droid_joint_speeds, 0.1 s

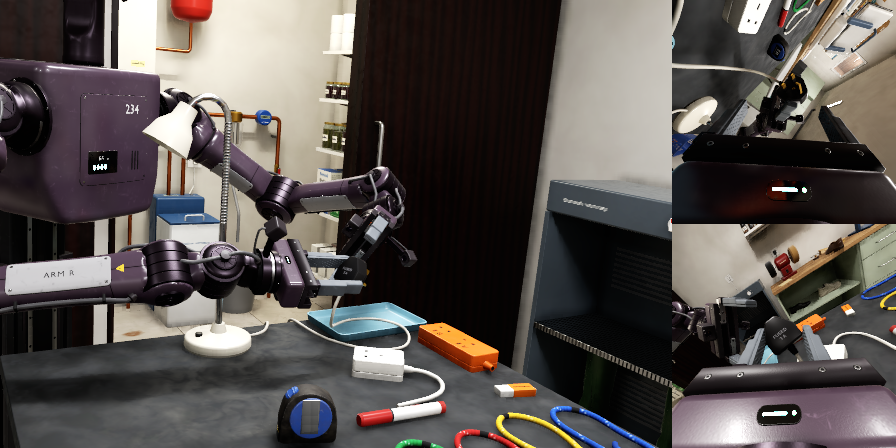R joints 29 34 -44 103 -13 -5 -111, 604 22 153, 65 76 -6, 68 -61 -41, 51. L joints 41 37 -26 80 -70 26 -26, 580 92 159, 16 -96 -22, 57 -9 81, 102. Torso joints 713. Camera 1023 -907 429, -42 89 -19, 89 44 8

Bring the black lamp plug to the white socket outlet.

[0.06, -0.11, 0.12, 0.03, -0.25, -0.52, 0.26, 0.62, 0.16, 0.08, -0.22, -0.01, 0.02, 0.00, -0.61, 0.03, -0.003]
